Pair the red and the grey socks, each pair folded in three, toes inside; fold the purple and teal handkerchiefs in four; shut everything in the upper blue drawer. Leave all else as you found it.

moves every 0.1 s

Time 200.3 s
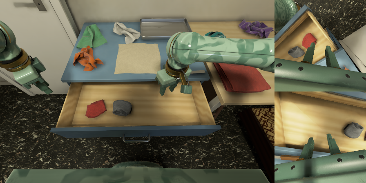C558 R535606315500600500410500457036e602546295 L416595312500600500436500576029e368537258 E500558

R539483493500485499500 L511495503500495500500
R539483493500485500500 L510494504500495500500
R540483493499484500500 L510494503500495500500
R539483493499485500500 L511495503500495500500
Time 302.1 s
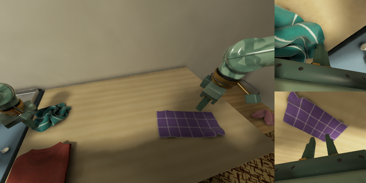C541 R563588324490599510428500430028e608498270 L380625326498600502437500422000e370563254 E500542

L500502500500500500507
hold
L500502499500500500497
hold
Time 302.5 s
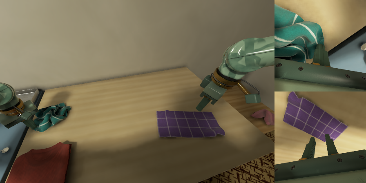C541 R563588324490599510428500430028e608498270 L380625326498600502437500422000e371563254 E500542

L500502499500500500507
hold
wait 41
L500502499500500500495
hold
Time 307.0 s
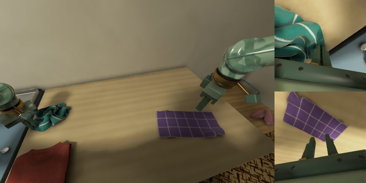C541 R563588324490599510428500430028e608498270 L380625326498600502437500422000e370563253 E500542

hold
hold
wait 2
L502502494
L503502488
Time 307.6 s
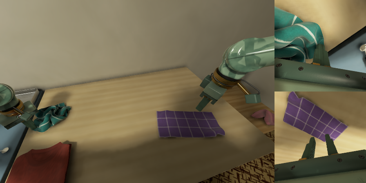C541 R563588324490599510428500430028e608498270 L380625324498600502437500422000e370563253 E500542

L504502486
L504502486
L504502486
L503501486
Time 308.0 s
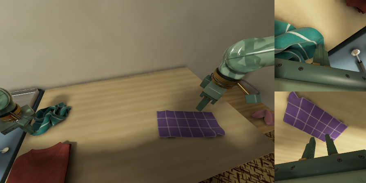C541 R563588324490599510428500430028e608498270 L382625319498600502437500422000e368560248 E500542

L502495491
L501489497500499500512
L501487501500497500500
L502490503500495500520
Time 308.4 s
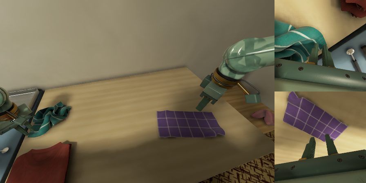C541 R563588324490599510428500430028e609498270 L382621318497600502440500420022e367558246 E500542

L502492504500494500500
L502492504500494500510
L502492503500494500500
L502493503500495500500
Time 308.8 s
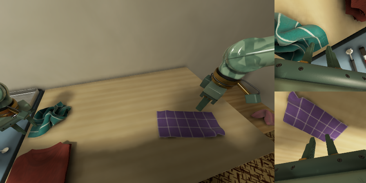C541 R563588324490599510428500430028e609498270 L383618319497600502447500415032e367557248 E500542

L502495502500497500500
hold
hold
hold
L500506501500495500500
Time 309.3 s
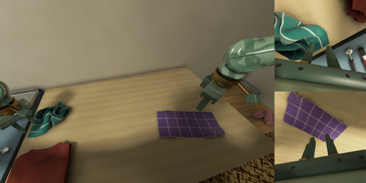C541 R563588324490599510428500430028e609498270 L384617320497600502449500414032e368557249 E500542

L501511503500491500500
L501513503500490500500
L501512503500491500500
L501510501500494500500
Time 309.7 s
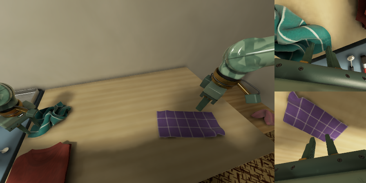C541 R563588324490599510428500430028e609498270 L384622321497600501461500408032e369560251 E500542

L500507500
L500505500
L500505500
hold
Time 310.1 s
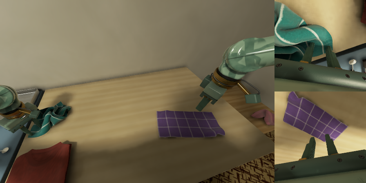C541 R563588324490599510428500430028e609498270 L384625322497600501463500407033e369561251 E500542

L500502499500500501497
L500502499500500500494
hold
L500502500500500500500
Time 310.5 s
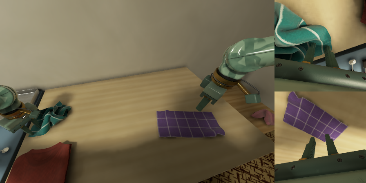C541 R563588324490599510428500430028e609498270 L384625322497600501463500407027e369561251 E500542

L500502500500500500496
hold
hold
L500502499500500500494
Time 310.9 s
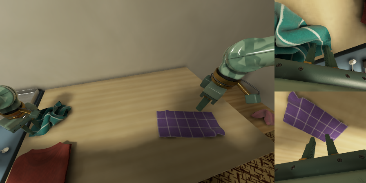C541 R563588324490599510428500430028e609498270 L384625322497600501463500407023e369561251 E500542

hold
L500502500500500500496
hold
hold
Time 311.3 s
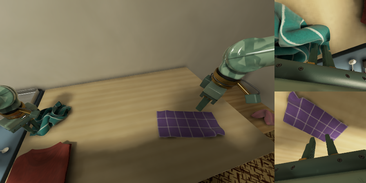C541 R563588324490599510428500430028e608498270 L384625322497600501463500407013e369561251 E500542

L500502500500500500496
hold
hold
L500502500500500501497
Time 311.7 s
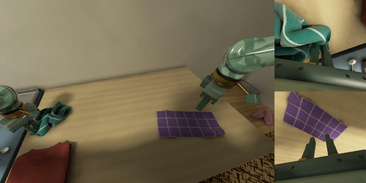C541 R563588324490599510428500430028e608498270 L384625322497600501463500407009e369561251 E500542

hold
L500502499500500500504
hold
L500502500500500500495
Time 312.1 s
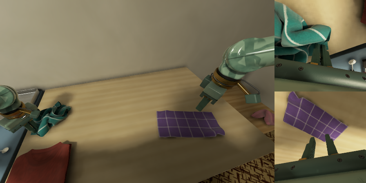C541 R563588324490599510428500430028e608498270 L384625322497600501463500407004e369561251 E500542

hold
hold
hold
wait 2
L501497499
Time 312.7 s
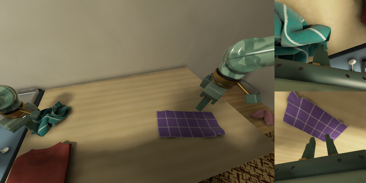C541 R563588324490599510428500430028e608498270 L384625322497600501463500407000e369561251 E500542

L501492499
L501488500
L501487500
L501487500
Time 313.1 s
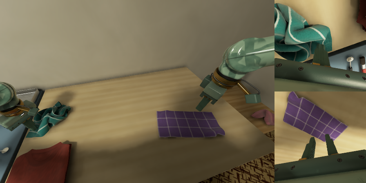C541 R563588324490599510428500430028e609498270 L385621321497600501463500407000e369560251 E500542

L501488500
L501493500
hold
hold
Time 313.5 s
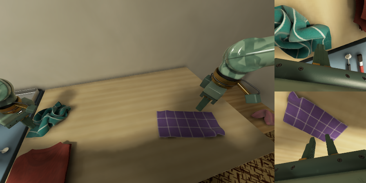C541 R563588324490599510428500430028e609498270 L385618322497600501463500407000e369559251 E500542

L500495499500507500510
L501490498501515500500
L502489498501517500500
L502490498500517500505
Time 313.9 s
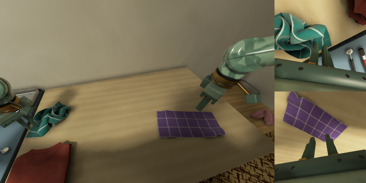C541 R563588324490599510428500430028e609498270 L385615321497600502448500415010e368558250 E500542

L502489498500516500500
L502489498500516500504
L502494499500517499500
L502499500500518500504
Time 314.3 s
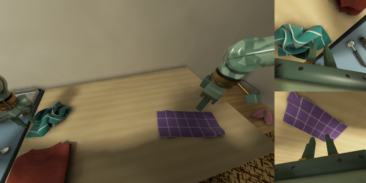C541 R563588324490599510428500430028e609498270 L386611321498600503428501431019e367556249 E500542

L502501500500518500500
L502501500500517500504
L502501499501517500500
L502501499501517500504
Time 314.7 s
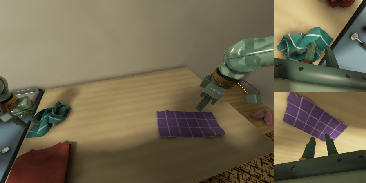C541 R563588324490599510428500430028e609498270 L387611321498600504412501453027e367557249 E500542

L502501500501517500500
L502501500500518500503
L502501500500518500500
L502501500501517500504
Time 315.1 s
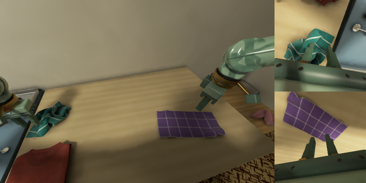C541 R563588324490599510428500430028e609498270 L388612321499600505402501479034e368558249 E500542

L502501500501517500500
L501500500501517500504
L502500500501518500500
L502501499500518500504
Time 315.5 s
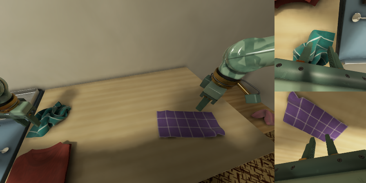C541 R563588324490599510428500430028e609498270 L389612321501600506400501506042e367558248 E500542

L502501499500517500500
L502501500501517500504
L502501500501518500500
L502502500501516500500
